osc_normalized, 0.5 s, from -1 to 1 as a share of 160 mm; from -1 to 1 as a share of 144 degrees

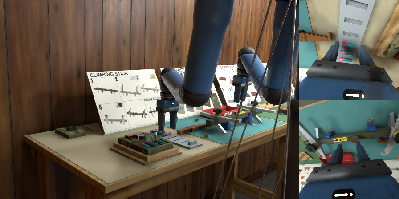R 377 -425 965, 15 -10 -98, 2 99 -10, 42. L 470 -14 870, 0 0 -100, 0 100 0, 61. Base. Camera -431 922 1226, 72 -67 -18, -67 -74 2

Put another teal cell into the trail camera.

[0.000, 0.000, 0.000, 0.000, 0.000, 0.000, 0.11, 0.033, 0.006, -0.106, 0.000, 0.000, -0.003, -0.29, 0.000, 0.000, 0.000]
